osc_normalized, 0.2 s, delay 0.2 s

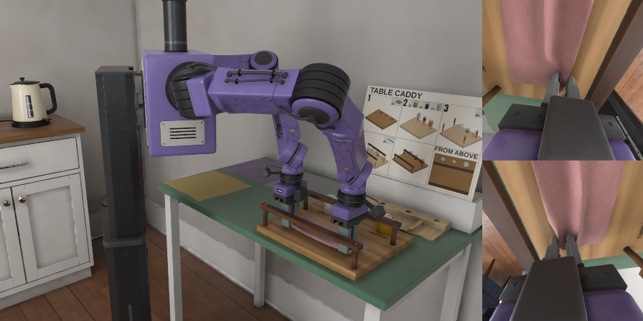R 450 -284 43, 0 0 -100, 89 46 0, 17. L 356 -107 42, 1 0 -100, -88 -47 -1, 17. Base. Camera -52 -1147 567, 23 93 -29, 97 -24 1

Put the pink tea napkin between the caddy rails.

[-0.004, -0.002, 0.011, 0.000, 0.000, 0.000, 0.63, 0.001, -0.001, 0.013, 0.000, 0.000, 0.000, 0.63, 0.000, 0.000, 0.000]
